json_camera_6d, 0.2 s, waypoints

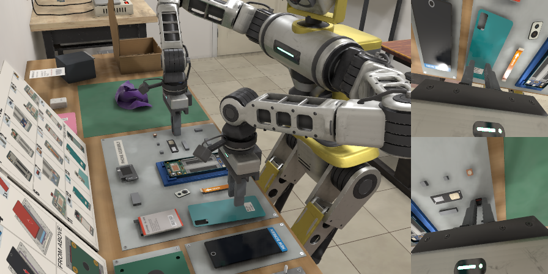R -85 -21 1204, 0 87 50, -31 -48 83, 13. L 65 124 882, 0 87 50, -31 -48 82, 23. Base. Camera 596, 0 -87 -50
{"right": {"position": [-0.085, -0.021, 1.204], "rotation": [-0.952, 0.150, -0.266, -0.305, -0.475, 0.825], "gripper": 0.013}, "left": {"position": [0.065, 0.124, 0.882], "rotation": [-0.952, 0.151, -0.265, -0.305, -0.477, 0.824], "gripper": 0.023}, "base": [0.000, 0.000, 0.000]}

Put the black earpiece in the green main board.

{"right": {"position": [-0.085, -0.034, 1.195], "rotation": [-0.952, 0.149, -0.268, -0.306, -0.475, 0.825], "gripper": 0.011}, "left": {"position": [0.065, 0.124, 0.881], "rotation": [-0.952, 0.150, -0.266, -0.306, -0.478, 0.823], "gripper": 0.023}, "base": [0.000, 0.000, 0.000]}
